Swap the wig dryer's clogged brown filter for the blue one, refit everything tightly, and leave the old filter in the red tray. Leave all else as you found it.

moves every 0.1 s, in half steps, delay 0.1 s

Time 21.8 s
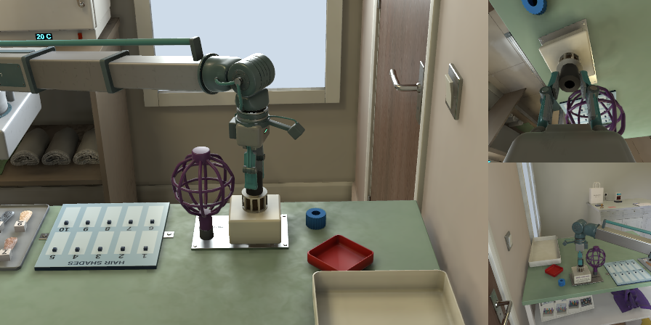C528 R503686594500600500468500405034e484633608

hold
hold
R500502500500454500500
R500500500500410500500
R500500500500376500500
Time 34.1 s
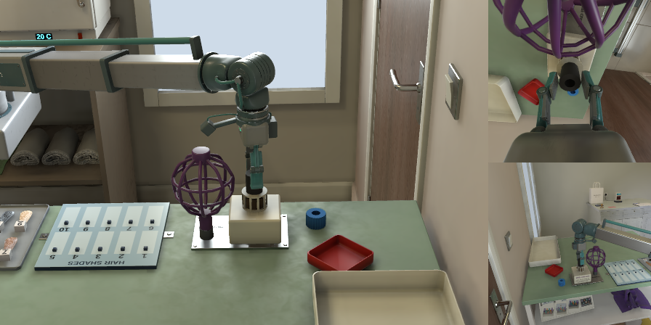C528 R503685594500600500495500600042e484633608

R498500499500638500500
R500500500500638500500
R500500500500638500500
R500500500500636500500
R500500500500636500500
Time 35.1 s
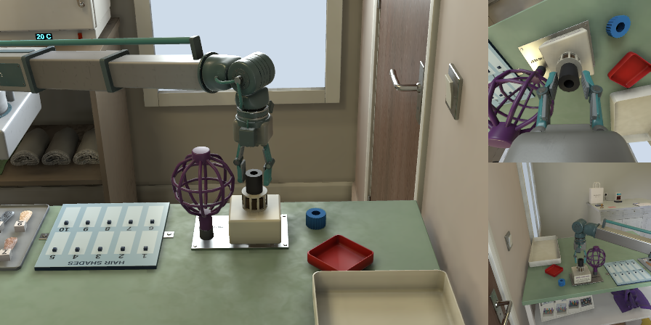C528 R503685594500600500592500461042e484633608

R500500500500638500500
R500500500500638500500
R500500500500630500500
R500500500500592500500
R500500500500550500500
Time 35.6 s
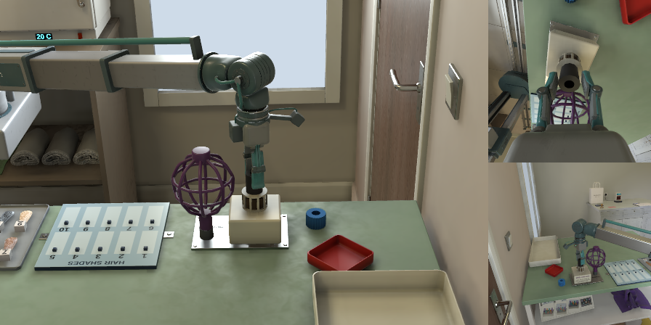C528 R503685594500600500516500401042e484633608

hold
R500500500500504500460
R500500500500500500460
R500500500500500500460
R500500500500500500463
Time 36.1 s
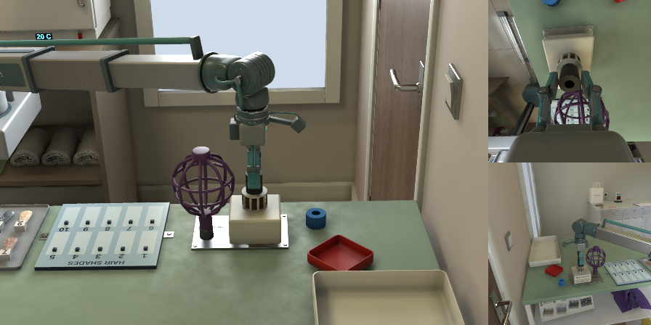C528 R503685594500600500494500400037e484633608

hold
hold
hold
hold
R500500500500454500500
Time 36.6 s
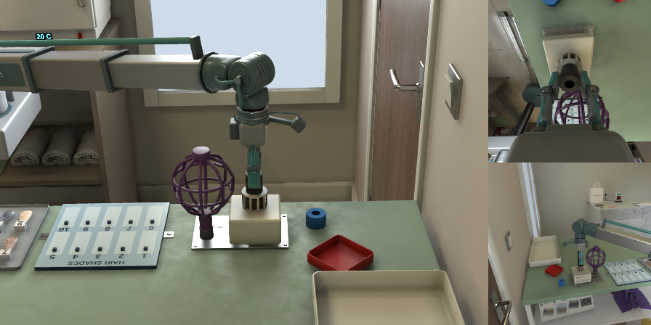C528 R503685594500600500494500400034e484633608

R500500500500410500500
R500500500500376500500
R500500500500366500500
R500500500500362500500
R501500498500362500500
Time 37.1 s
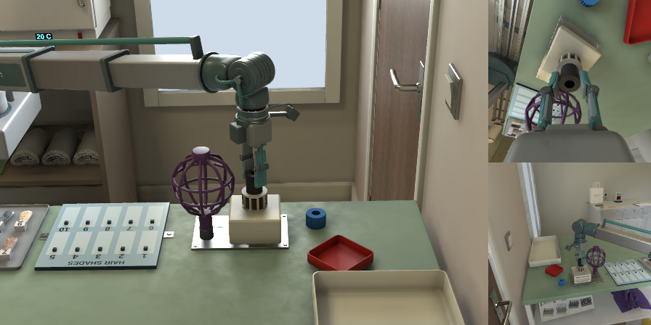C528 R503685594500600500560500420034e484633608

R501498498500362500500
R501498498500362500500
R501498498500362500500
R501498498500362500500
R501498498500362500500
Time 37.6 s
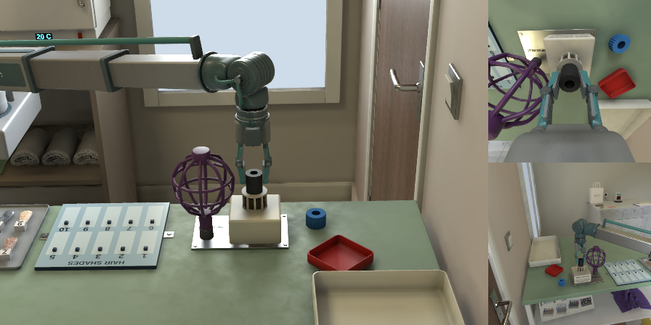C528 R503685594500600500600500509034e483633609

R502498496500362500500
R502496496500360500500
R504496497500360500500
R504496497500362500500
R503496499500362500500
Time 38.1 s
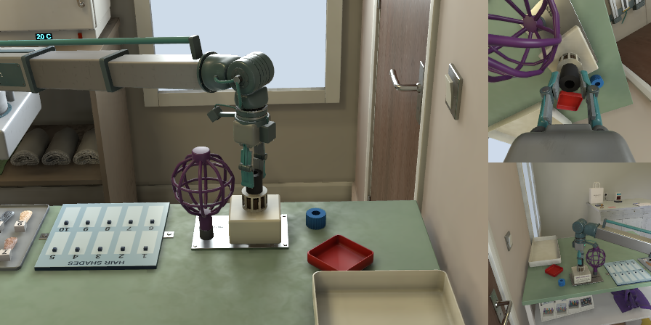C528 R503685594500600500544500590034e483633609

R503496499500362500500
R503496499500362500500
R503494499500362500500
R503494499500362500500
R503494499500360500500
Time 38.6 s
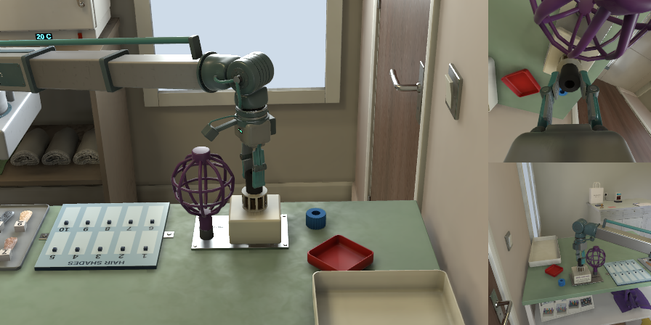C528 R503685594500600500448500585034e483632609

R504494502500360500500
R504494502500362500500
R502494501500362500500
R502494501500362500500
R502492501500368500500
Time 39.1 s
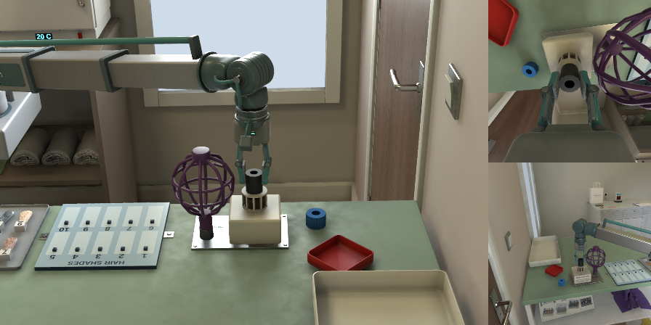C528 R503685593500600500400500500034e483632609

R502492501500406500500
R502494501500450500500
R500500500
hold
hold
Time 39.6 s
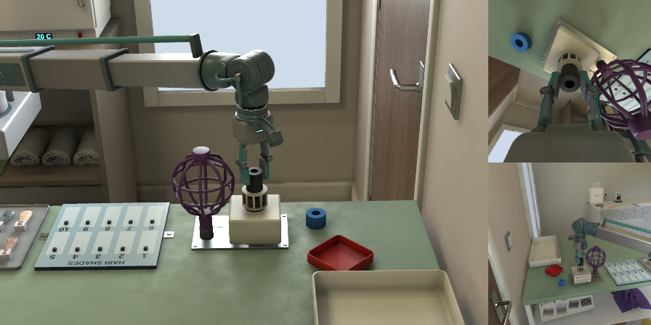C528 R503684594500600500413500451034e483632608

hold
R500478500
R500456500
R500438500
R500430500
R504422493500506500500
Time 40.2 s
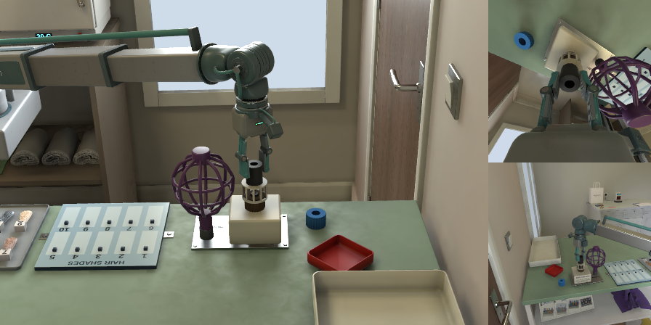C528 R503678594500600500413500451034e483627608

R506416481500514500500
R501414453500524500500
R489420425502530501500
R470444401502534501500
R455470391500536500500
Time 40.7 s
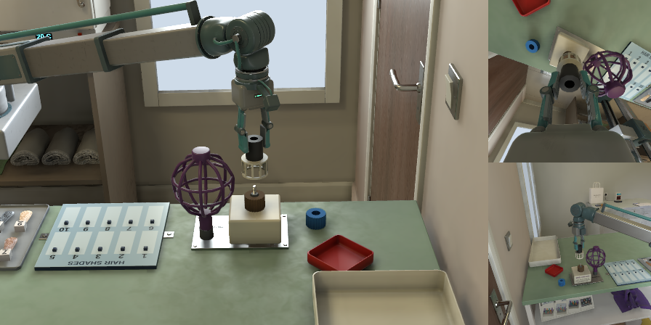C528 R503661587500600500408500461034e484611602

R442502386500536500500
R435522387500536500500
R431542394500536500500
R428554399499536502500
R426566409499536502500
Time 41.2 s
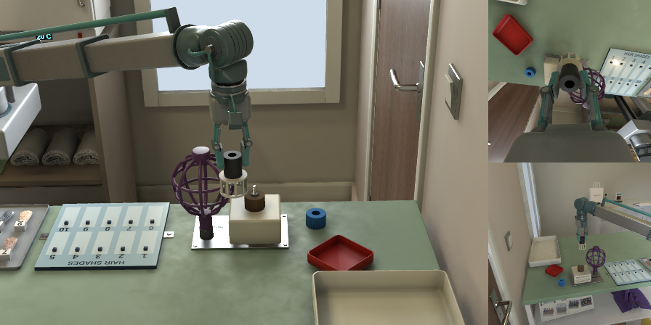C528 R491661563500600501401500487034e474611580

R427574417499536502500
R428586428498536499500
R430594441498536499500
R435604460500534500500
R444612478500532500500
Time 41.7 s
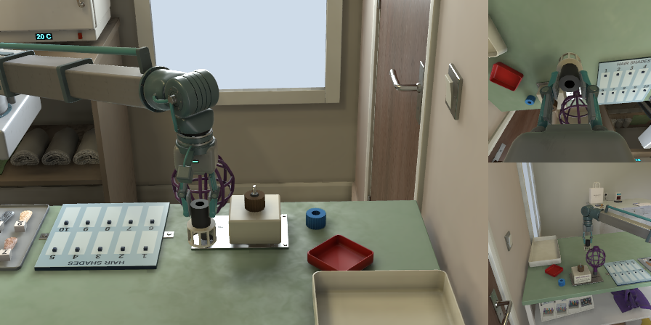C528 R476677546500600500401500514034e460625565

R464606491500522500500
R482592499
R496570500
R498552499
R500530500
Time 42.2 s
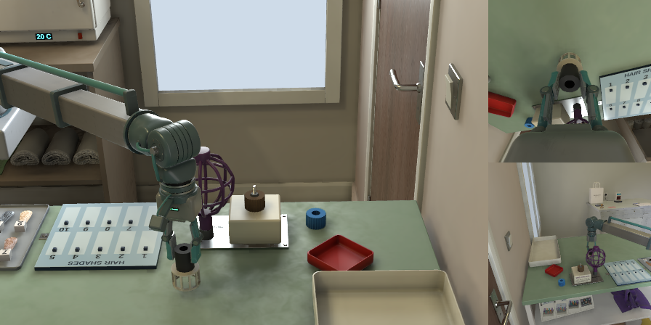C528 R469698544500600500404500528034e453644563

R500514500
hold
hold
R500500500500500500519
hold
hold
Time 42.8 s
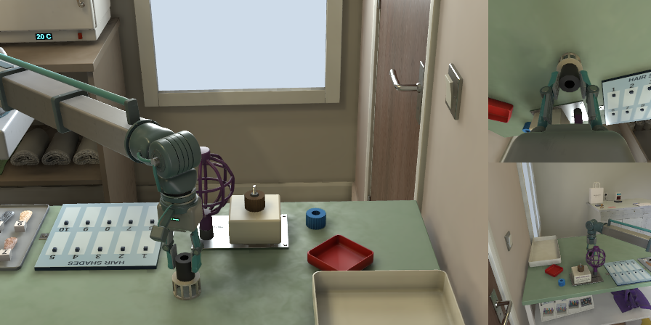C528 R468702543500600500404500528034e453648563

hold
hold
hold
R500496500
R500476500
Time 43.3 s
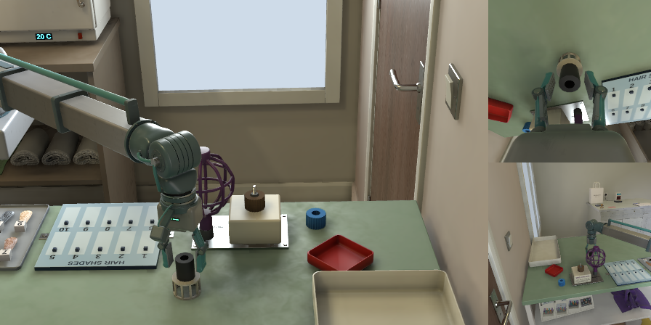C528 R468702543500600500404500528053e453648563

R503454499497502501500
R520442493486504504500
R540444485475508509500
R559446489466512511500
R572448498463514514500
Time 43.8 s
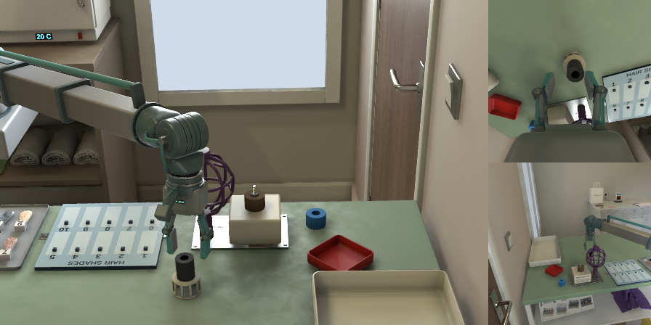C528 R472693542497600491405500531053e456641565

R575448516460514515500
R582452534459514516500
R584456551459514516500
R584460567461514517500
R583466582464514517500
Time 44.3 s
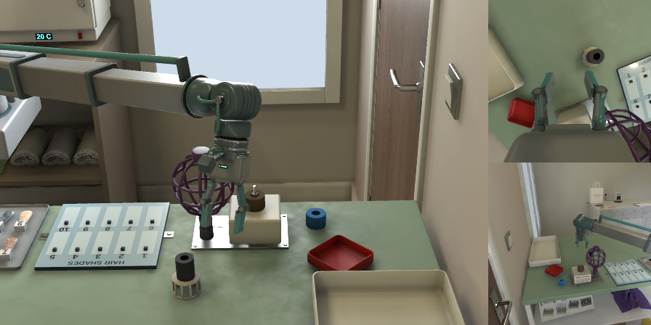C528 R489682547484592465409500541053e478634582

R579472593465514517500
R570482605469512515500
R562490612473510515500
R547502617479508514500
R535514619483508511500
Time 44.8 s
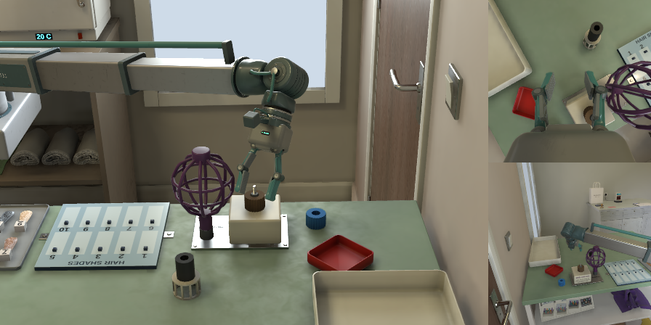C528 R505678569470579446413500549053e500636610

R513532617486506508500
R493546608490504506500
R478550586
R471546562
R477532533
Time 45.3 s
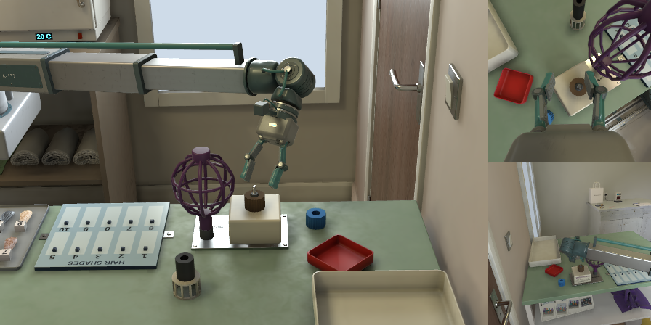C528 R505685591464572441415500552053e505646635

R487516516500500500500
hold
hold
hold
R501520498
R499540497
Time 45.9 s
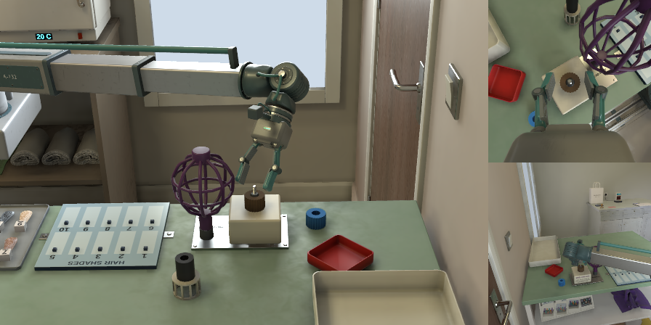C528 R503688594464572441415500552053e502650639

R499556497
R498554499
R500538500
hold
hold
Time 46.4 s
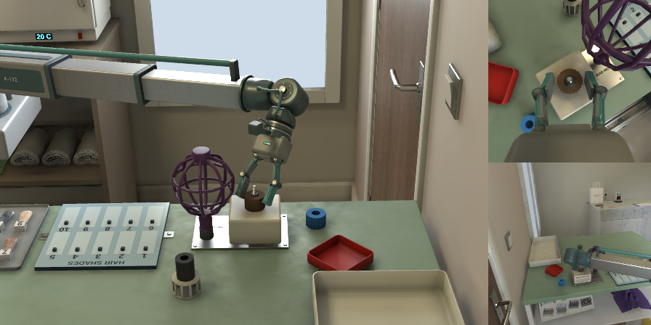C528 R503697594464572441415500552053e501658639

R500502500500500500460
R500500500500500500460
R500500500500500500460
R500500500500500500460
R500500500500500500460
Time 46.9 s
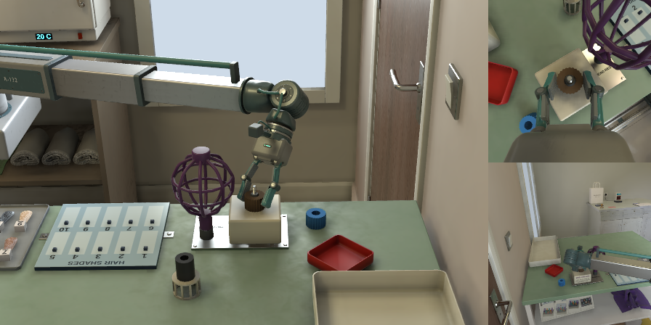C528 R503698594464572441415500552044e501659639

R500500500500500500490
R500500500500500500490
R500500500500500500490
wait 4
R500484500
R500468500
R500452500
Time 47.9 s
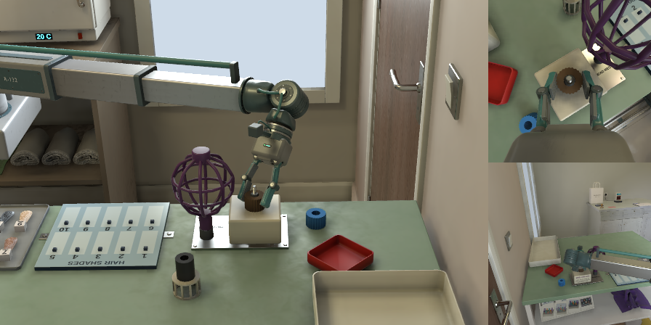C528 R503698594464572441415500552043e501659639

R500442500
R500440500
R501438503
R502440501
R507452499500496500500
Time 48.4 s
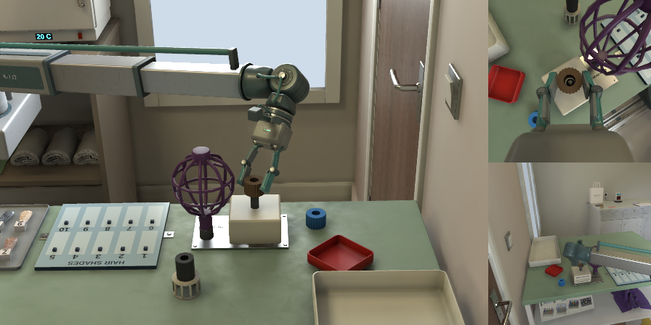C528 R503687594464572441415500552043e502649639

R524470481500486500500
R544482465500476500500
R566496450500466500500
R583506441500458500500
R589518437498454499500
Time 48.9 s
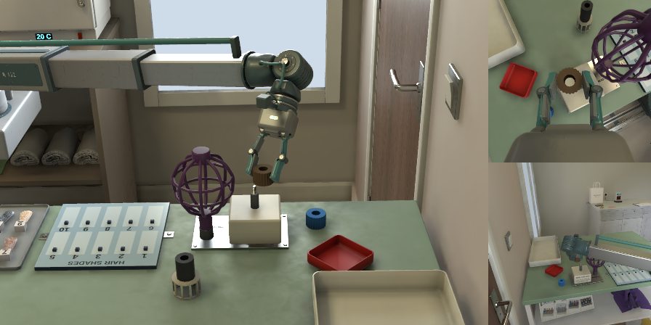C528 R509681589471572437409500542043e504643636

R591526434498454499500
R590534435498454499500
R587540436500454500500
R585548441500452500500
R581554444500452500500
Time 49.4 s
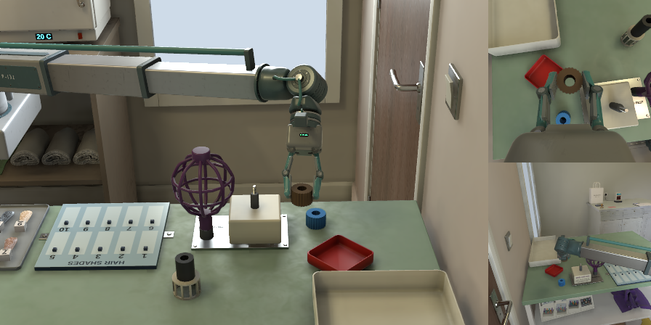C528 R528686575493572431401500510043e511648627

R574566449501452498500
R563574455501456498500
R545574468499460497500
R527564483498468499500
R513544493500480500500
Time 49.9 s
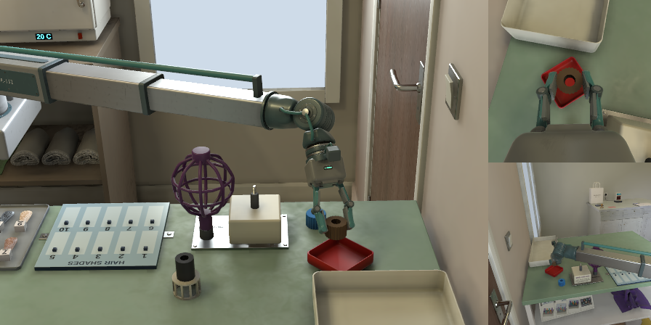C528 R543700565516572433403500477043e513660616

hold
hold
hold
hold
R500520500
R500540500
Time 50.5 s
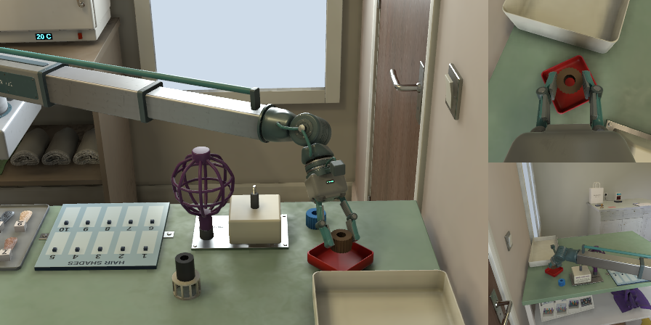C528 R545705564522572434405500469043e512665614

R500550500
R500544500
R500526500
R500514500500500500513
hold
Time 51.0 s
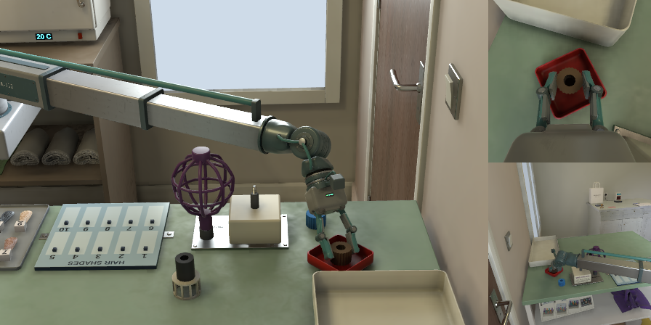C528 R545713564522572434405500469043e512672614

hold
hold
hold
hold
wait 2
R500472500
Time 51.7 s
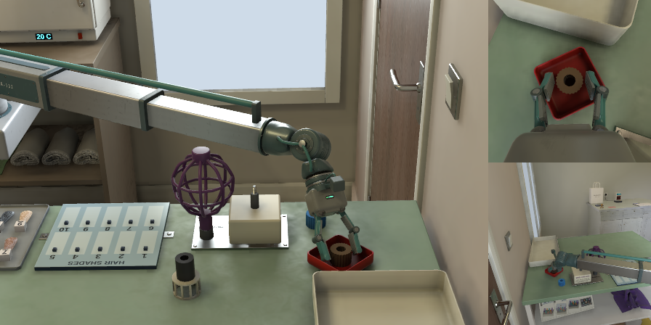C528 R545714564522572434405500469056e512673614

R497448505500500500504
R491430534496500498500
R483432568495500497500
R475448603492500498500
R471468623490500497500
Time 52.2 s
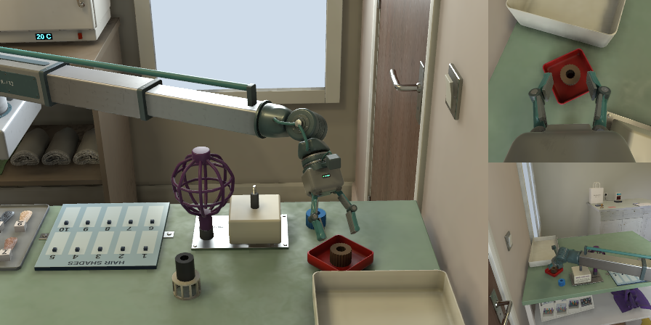C528 R543703571522571433405500469060e510665619

R469486631490500497500
R468500629490500497500
R472514610492500498500
R479524584492500498500
R488522551
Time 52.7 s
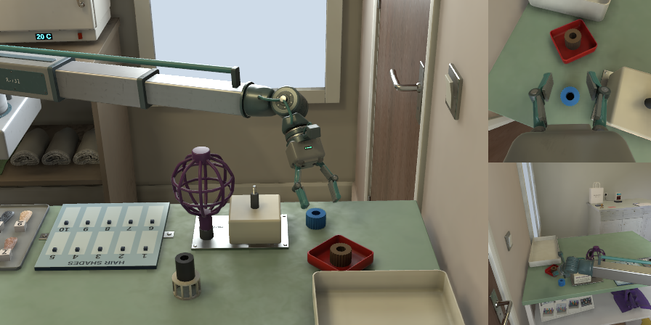C528 R537701597524566428405500469060e502664646

hold
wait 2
R500500500
hold
R498512499
R498534499
